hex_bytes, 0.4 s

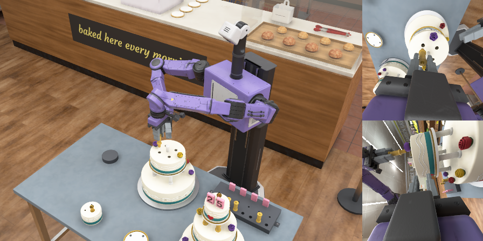R -55 1261 1489, 11 0 -99, 0 100 0, 22. L -94 1132 1325, 0 100 0, 54 0 84, 22. Base. Camera 2202, 0 62 79, 100 -1 0

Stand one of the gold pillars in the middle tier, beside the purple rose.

800800800800800800C518048108C4800800800FFF800800800
